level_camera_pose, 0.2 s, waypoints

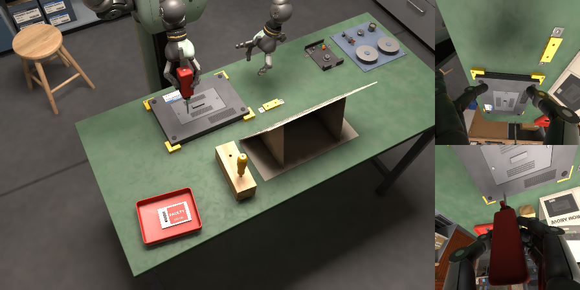R -98 932 827, 13 89 -43, 97 -2 23, 37, tips 0 -27 144, 23 24 146, 0 28 147, -23 20 145. L 151 1048 1023, -31 94 -16, 47 0 -88, 66, tips 0 42 141, 23 -103 129, 0 -41 143, -23 -103 129. Base. Camera 1183, 1 85 53, 100 -1 0
R475733457513589457597498523037t500500500i500500500m500500500r500500500 L538762506469594484547500412066t500500500i500500500m500500500r500500500 B500500500

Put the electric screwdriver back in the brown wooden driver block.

R485730446527589464582498557022t500521493i500488496m500483496r500492497 L538762505469594484547501412066t500501499
